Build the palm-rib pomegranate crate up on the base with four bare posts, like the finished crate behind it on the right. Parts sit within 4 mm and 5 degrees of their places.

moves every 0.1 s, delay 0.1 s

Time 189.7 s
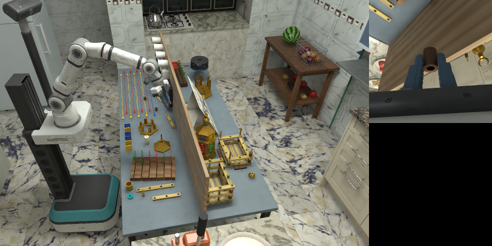C540 R475733576538590478549500587019e363665601

hold
hold
hold
B505500502
B513500506
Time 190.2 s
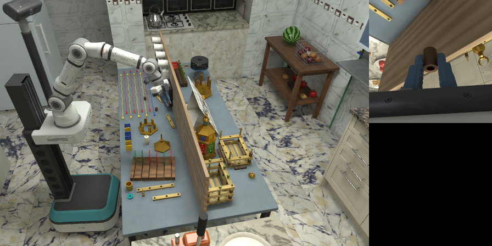C540 R475733576538590478549500587019e363665601

B522500511
B530501518
B536501522
R501501501 B540501524
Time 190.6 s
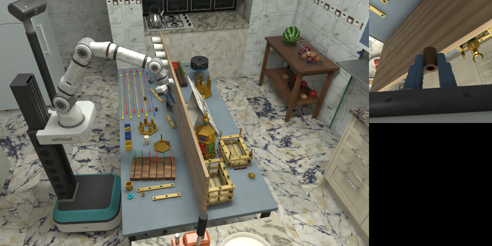C540 R485733579538590479548500588019e372665602

R501501501 B542502524
B541502524
B537503521
B531503515
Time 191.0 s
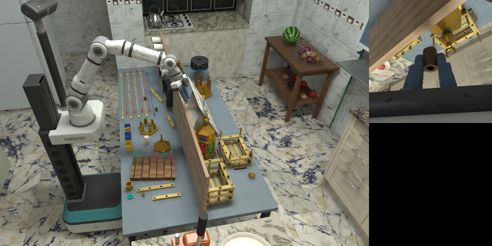C540 R506733593540590482542500591019e394665610

R499499499 B523504507
B514505498
B506506494
R497498499500500499500 B505506495
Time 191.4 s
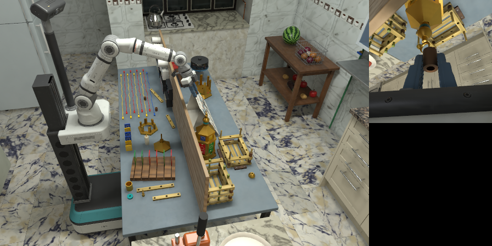C540 R515734601540590483538500592019e400665612

R498499500 B510506497
B517505499
B524505501
B530505501
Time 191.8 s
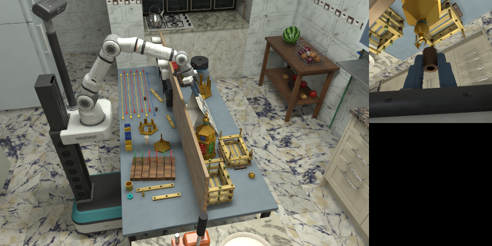C540 R519733602541590483538500593019e404665613

B535505500
B539505499
B543505499
B545504499
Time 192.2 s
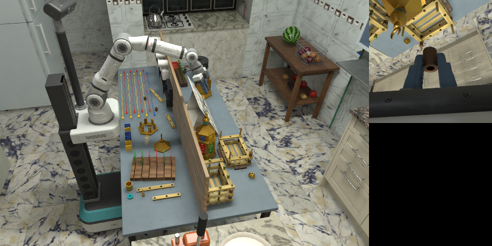C540 R533733611541590485535500594019e418665618

B546504499
B546504500
B545504501
B542504500
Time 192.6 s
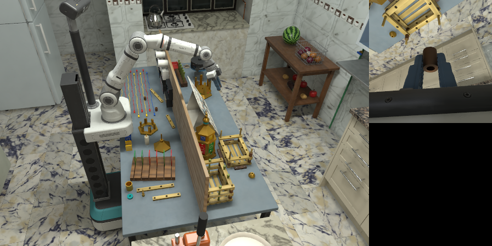C540 R553733620542590486532500595019e438665624

B539504499
B535505498
B530505496
B524505493
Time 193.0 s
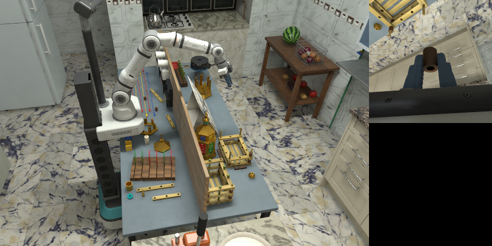C540 R570733629542590487530500596019e454665630

B517506490
B510506490
hold
hold
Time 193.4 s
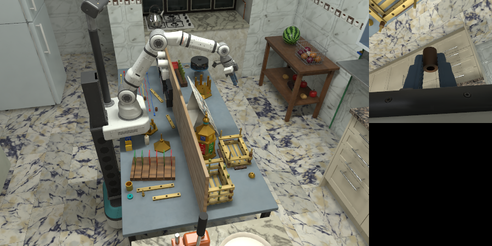C540 R577733632542590487529500596019e462665632

hold
hold
hold
R497511496500502500500 B500500500
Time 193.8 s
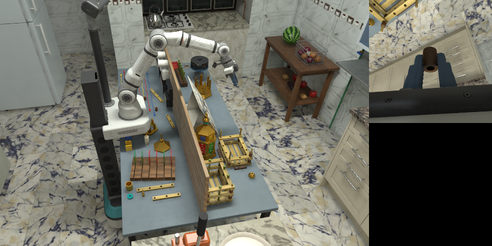C540 R577733631542590487530500595019e462665632

R493524490500505500500
R489539483500513500500
R486550478500523500500
R484558476500530501500
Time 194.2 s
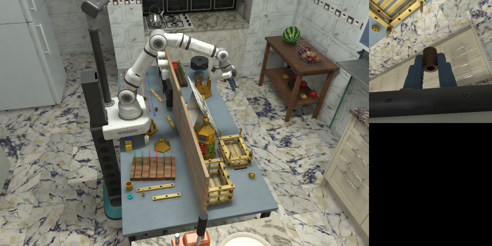C540 R574743627541590483539500592019e462665631

R483559475500533501500
R482560475500535500500
R481559476500536500500
R482559478500534500500
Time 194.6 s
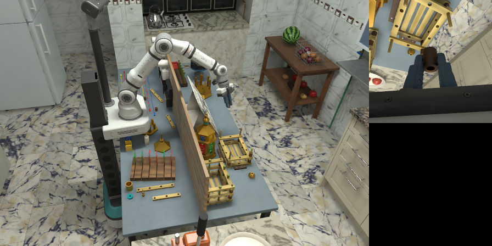C540 R568768616528590467577500564019e470671631

R484556481500530500500
R488549486500522500500
R492540491500514500500
R496528495500507500500
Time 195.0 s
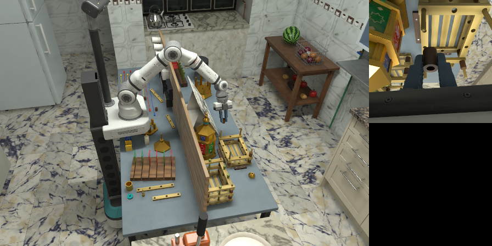C540 R561792608511590458597500526019e482682630

R498518498500503500500
R499508500
hold
hold
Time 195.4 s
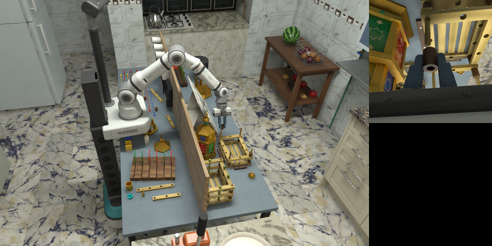C540 R560801606508590457598500519019e487687629

hold
R500500500
R499502500
R498504500
R498505499499500500500
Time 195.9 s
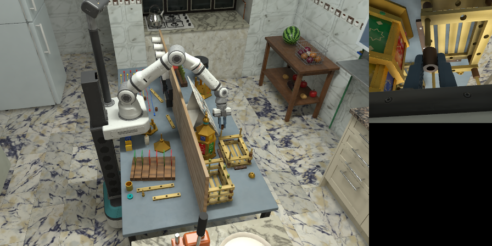C540 R560802606508590458598500519019e487687630

R498505499
R499506500
R499506500
R499506500
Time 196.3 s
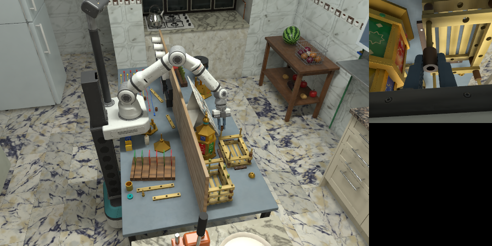C540 R559804606508590457598500519019e488688630

R500505500
R500505500
hold
hold
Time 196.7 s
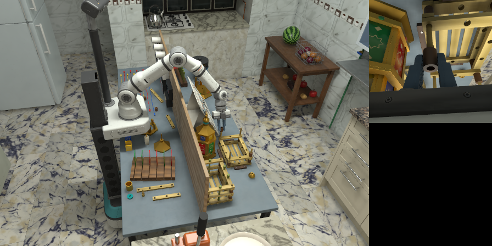C540 R559806606508590457598500519019e489689630

hold
hold
R500510500
R500520500
R500527500
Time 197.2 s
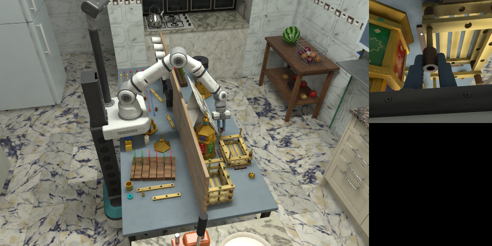C540 R559809606508590457598500519019e489690630

R500526500500500499500
R499522500
R499515500
R500508500
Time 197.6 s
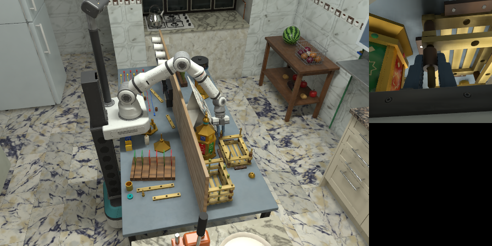C540 R559820606509590457598499519019e494696630

hold
hold
hold
R499500500500500500516
hold
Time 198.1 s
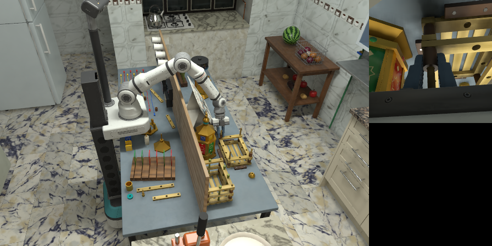C540 R559821606509590457598499519019e495698630

hold
R500499500
hold
hold
R500494500
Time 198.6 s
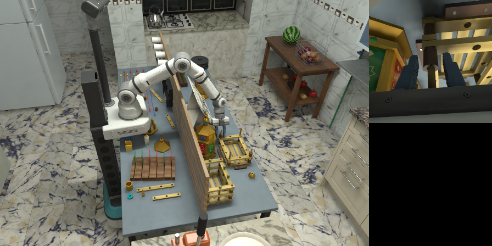C540 R559821606509590457598499519035e495698630

R500483500
R500472500500500500507
R500464500
R498457502501498501500
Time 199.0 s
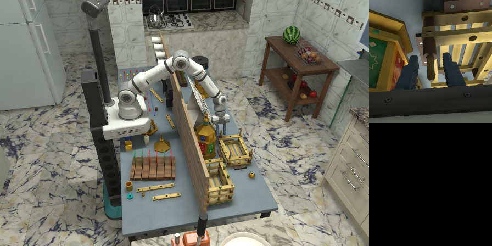C540 R559814606509590457598499519036e492693630

R495450507502494501500
R488447514504488501500
R479448523506480502500
R472452529508474504500
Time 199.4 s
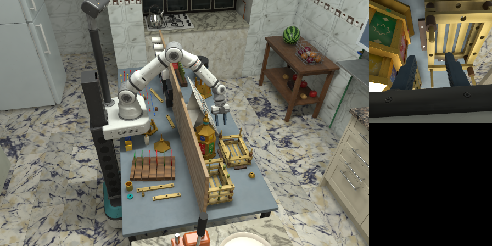C540 R557794609512591461596500528042e480680630

R467456533509472505500
R464459534509470506500
R462461535509469508500
R459462536508470509500
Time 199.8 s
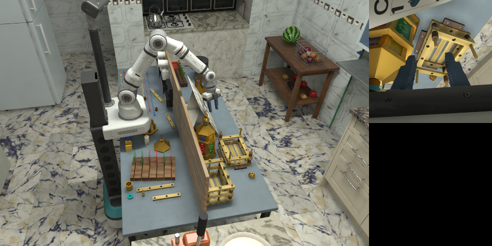C540 R543775623519596478577500564042e459663631

R457464536507470510500
R455467535506470510500
R453469534505470511500
R450470534504470512500
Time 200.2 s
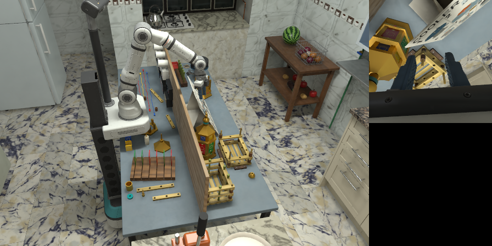C540 R524759638512599495541500591042e439654632

R449473534503470513500
R447477533501470513500
R446480532499470513500
R444486532498469513500
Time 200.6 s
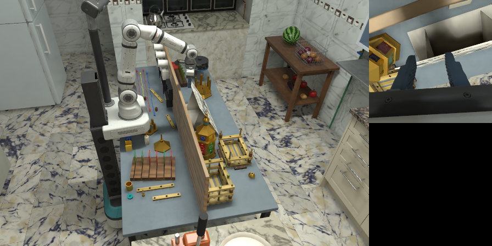C540 R503748652495600500497500600042e424651632

R443494532497468512500
R444506531496468511500
R447517529496468509500
R452527527496468507500
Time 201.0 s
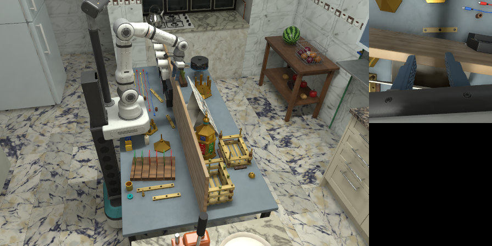C540 R476746666481597487447501585042e415650632

R456535526496469505500
R460542525496470504500
R465546525497469503500
R470549525497469503500
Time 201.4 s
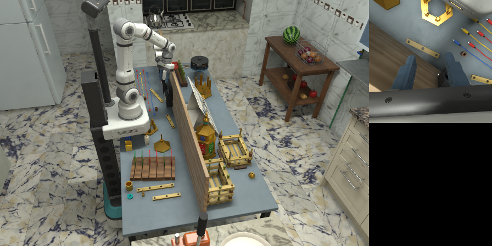C540 R459759676483595474418501557042e417650636

R473551525496469502500
R478553526496469501500
R482554527496469501500
R486556527496470501500
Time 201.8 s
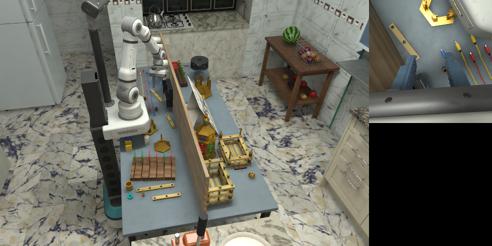C540 R448780686495593463401501514042e424655656

R491557527496471500500
R495557525497474499500
R497556522497478499500
R499552517498484499500
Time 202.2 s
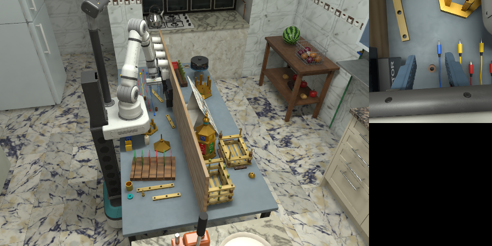C540 R443804698512590458404500472042e425668684

R500544511500490500500
R500533506500495500500
R500522502
R500513501501499500500
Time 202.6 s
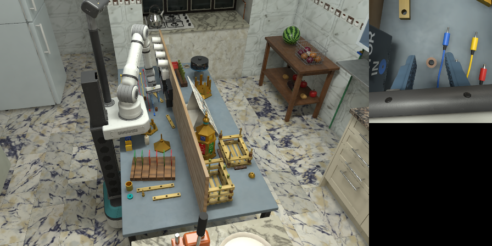C540 R443823703520589459410500456042e426683701

hold
hold
hold
R500500500
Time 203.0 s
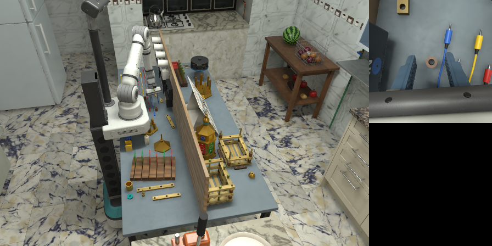C540 R443827703520589460411500455042e426685703

R500505500
R500512500
R499519500
R499523500
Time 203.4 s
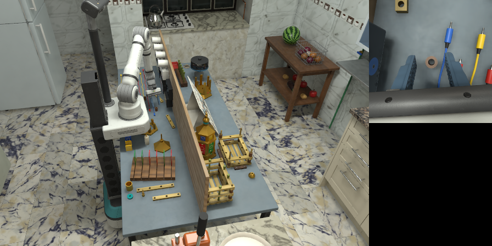C540 R443830704520589460411500455042e427687705

R500522500
R500516500
R500509500
R500504500500500500500
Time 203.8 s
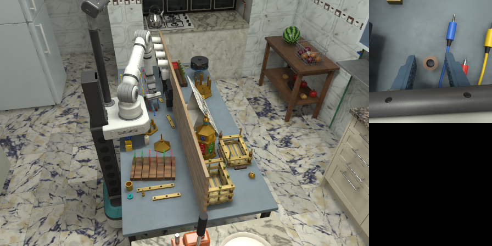C540 R443838704520589459411500455042e428695710

hold
hold
R500499500500500500470
hold
hold
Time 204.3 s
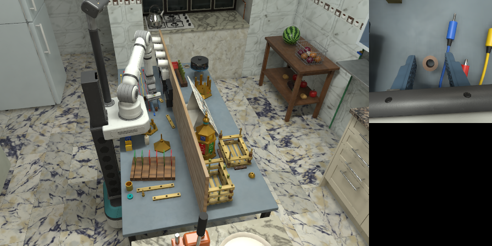C540 R443839704520589459411500455037e428696711

hold
hold
hold
hold
